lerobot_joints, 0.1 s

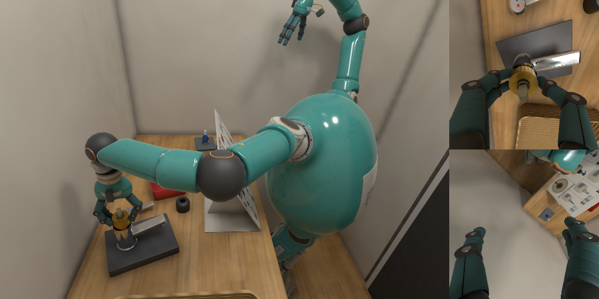R joints -6 147 76 86 -36 115 147, 249 -187 535, 20 0 -98, 0 100 0, 126, tips 0 -75 146, 12 74 147, -12 74 147. L joints 112 122 -114 94 -77 82 -142, 282 624 143, 0 0 -100, -68 -73 0, 38, tips 0 28 145, 12 -27 147, -12 -27 146. Torso joints 480. Base. Camera -230 832 703, 51 -66 -55, -77 -64 5
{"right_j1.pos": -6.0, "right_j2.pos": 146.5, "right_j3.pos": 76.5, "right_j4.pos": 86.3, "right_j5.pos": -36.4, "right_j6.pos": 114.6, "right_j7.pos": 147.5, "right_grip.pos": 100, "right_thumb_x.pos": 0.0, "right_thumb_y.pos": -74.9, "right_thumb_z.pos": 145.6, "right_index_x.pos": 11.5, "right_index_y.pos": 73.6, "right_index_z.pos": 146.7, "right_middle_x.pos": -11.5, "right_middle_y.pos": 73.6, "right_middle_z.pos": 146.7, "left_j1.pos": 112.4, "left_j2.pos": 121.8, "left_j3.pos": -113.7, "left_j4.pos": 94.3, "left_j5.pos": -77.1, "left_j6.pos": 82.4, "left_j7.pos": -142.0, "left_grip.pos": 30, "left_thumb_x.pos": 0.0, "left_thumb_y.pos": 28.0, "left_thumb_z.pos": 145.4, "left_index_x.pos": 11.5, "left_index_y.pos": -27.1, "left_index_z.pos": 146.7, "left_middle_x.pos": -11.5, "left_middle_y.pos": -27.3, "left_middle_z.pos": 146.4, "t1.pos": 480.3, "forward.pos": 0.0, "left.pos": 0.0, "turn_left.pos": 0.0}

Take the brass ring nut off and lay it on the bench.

{"right_j1.pos": -5.8, "right_j2.pos": 146.5, "right_j3.pos": 76.5, "right_j4.pos": 86.3, "right_j5.pos": -36.4, "right_j6.pos": 114.7, "right_j7.pos": 147.5, "right_grip.pos": 100, "right_thumb_x.pos": 0.0, "right_thumb_y.pos": -74.9, "right_thumb_z.pos": 145.6, "right_index_x.pos": 11.5, "right_index_y.pos": 73.6, "right_index_z.pos": 146.8, "right_middle_x.pos": -11.5, "right_middle_y.pos": 73.6, "right_middle_z.pos": 146.8, "left_j1.pos": 114.6, "left_j2.pos": 122.1, "left_j3.pos": -115.1, "left_j4.pos": 94.6, "left_j5.pos": -77.8, "left_j6.pos": 82.9, "left_j7.pos": -124.6, "left_grip.pos": 17, "left_thumb_x.pos": 0.0, "left_thumb_y.pos": 12.0, "left_thumb_z.pos": 140.4, "left_index_x.pos": 11.5, "left_index_y.pos": -15.1, "left_index_z.pos": 143.6, "left_middle_x.pos": -11.5, "left_middle_y.pos": -16.3, "left_middle_z.pos": 143.4, "t1.pos": 479.8, "forward.pos": -0.1, "left.pos": 0.0, "turn_left.pos": 0.0}
